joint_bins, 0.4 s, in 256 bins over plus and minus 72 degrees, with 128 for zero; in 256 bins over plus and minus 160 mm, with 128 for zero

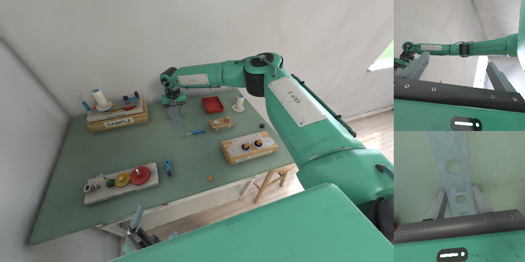R joints 93 14 -113 62 -77 72 45, 730 -89 15, 1 0 -100, 0 100 0, 49. L joints -47 4 -18 127 145 -61 -136, 239 55 97, 48 -52 70, -80 -59 11, 110. Torso joints 577. Base. Head -17 48. Camera 129 -23 546, 64 -19 -75, -29 -96 0

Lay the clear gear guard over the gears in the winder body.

129 128 128 129 128 129 128 87 128 128 128 128 128 128 128 255 128 128 128 128 128 128
